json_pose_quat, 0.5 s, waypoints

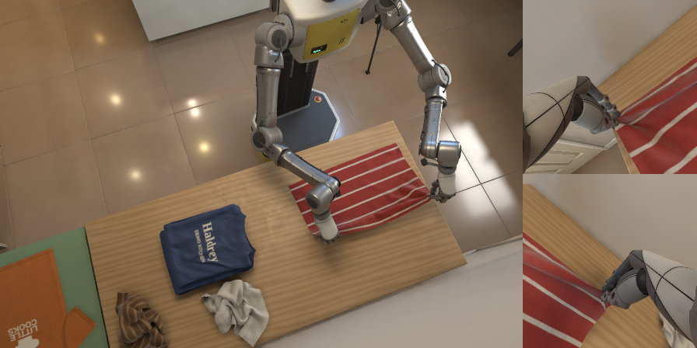R 807 -295 929, 2 -1 -100, 100 3 2, 0, tips 17 39 135, 23 54 136, 6 55 136, -11 51 132. L 832 185 929, 2 0 -100, -99 15 -2, 0, tips 17 -42 135, 28 -53 135, 6 -57 136, -11 -51 131. Base. Camera 960 -651 2459, -30 13 -94, 39 92 0
{"right": {"position": [0.807, -0.295, 0.929], "rotation": [0.008, 0.698, 0.716, 0.004], "gripper": 0.000, "thumb": [0.017, 0.039, 0.135], "index": [0.023, 0.054, 0.136], "middle": [0.006, 0.055, 0.136], "ring": [-0.011, 0.051, 0.132]}, "left": {"position": [0.832, 0.185, 0.929], "rotation": [0.006, -0.653, 0.757, -0.007], "gripper": 0.000, "thumb": [0.017, -0.042, 0.135], "index": [0.028, -0.053, 0.135], "middle": [0.006, -0.057, 0.136], "ring": [-0.011, -0.051, 0.131]}, "base": [0.000, 0.000, 0.000]}

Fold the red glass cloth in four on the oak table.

{"right": {"position": [0.779, -0.293, 1.021], "rotation": [0.027, 0.698, 0.715, 0.022], "thumb": [0.020, 0.065, 0.125], "index": [0.021, 0.041, 0.130], "middle": [0.006, 0.047, 0.133]}, "left": {"position": [0.806, 0.187, 1.021], "rotation": [0.025, -0.654, 0.755, -0.024], "thumb": [0.020, -0.065, 0.125], "index": [0.022, -0.041, 0.130], "middle": [0.006, -0.048, 0.131]}}
